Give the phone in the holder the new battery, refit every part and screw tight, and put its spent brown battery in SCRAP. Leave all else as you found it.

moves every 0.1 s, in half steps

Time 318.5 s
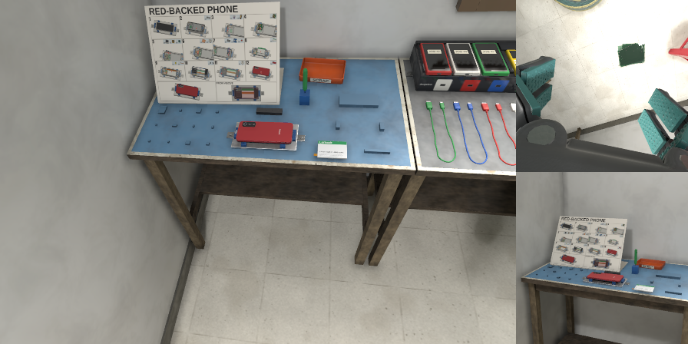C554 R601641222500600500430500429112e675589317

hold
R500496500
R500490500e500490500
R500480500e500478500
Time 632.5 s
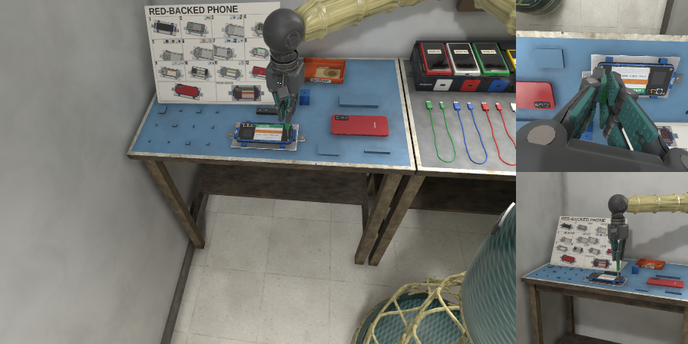C554 R505659409501600501412501547006e615601456

R500514500500606502500e506508503
R500514500498606502500e506508503
R500514500500606502500e504508502
R498514498500606502500e502510500
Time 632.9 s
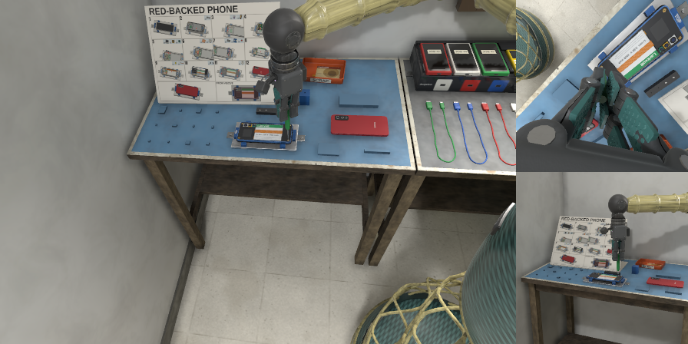C554 R505659409501600500470500595006e616601456

R498514500500606502500e500508500
R498514500500604502500e504506502
R500514500500606502500e506508503
R500514500500606502500e508508503
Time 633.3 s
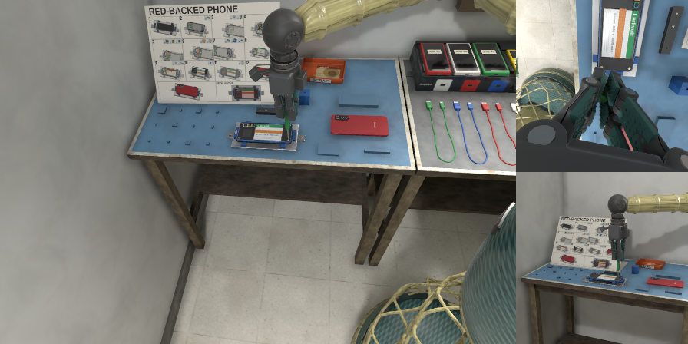C554 R505659409501600501545499589006e615601456

R500514500500606502500e504508500
R498514500500606502500e504506502
R498514500500606502500e504506502
R498514500500606502500e502508500
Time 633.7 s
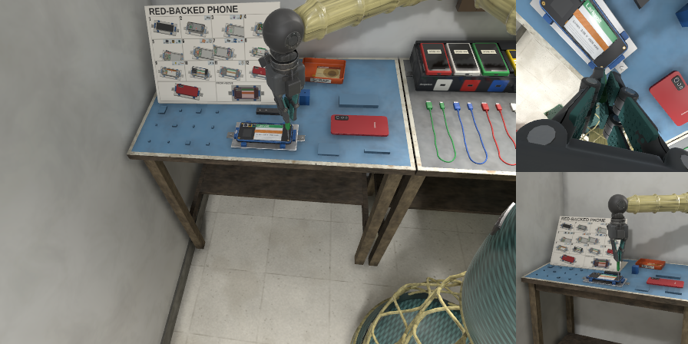C554 R505659409502600500595498532006e615601456

R500514500500606502500e504508502
R500514500500606502500e504510500
R500508500500586502500e504508500
R498498500500546502500
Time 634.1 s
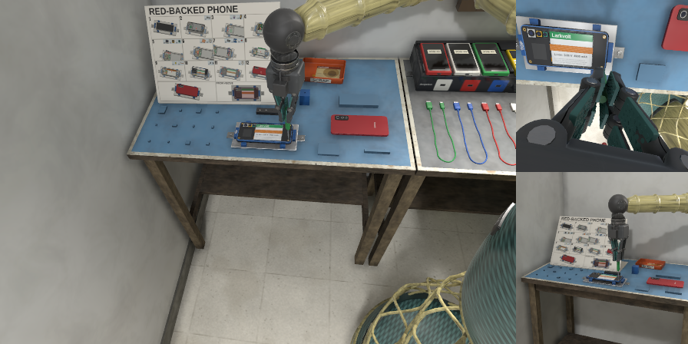C554 R505659409501600500594499467006e616602456

R498490500500494500500
R500490498500442500500
R502494498498408500500e500502500
R502500500498398500500
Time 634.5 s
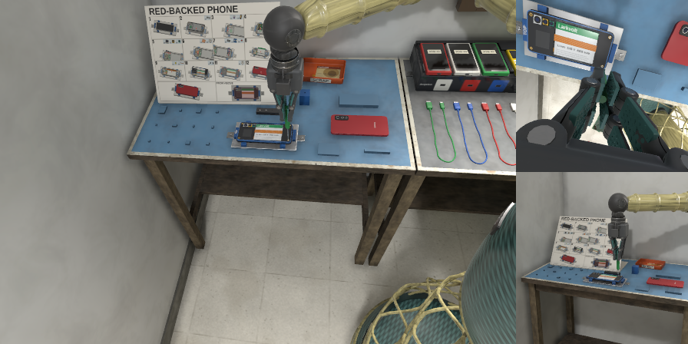C554 R505658409501600500600499493006e616601456

R500500502500396500500
R500500500500396500500e500500500
R500498498500396500500
R500500498500396500500e500504500
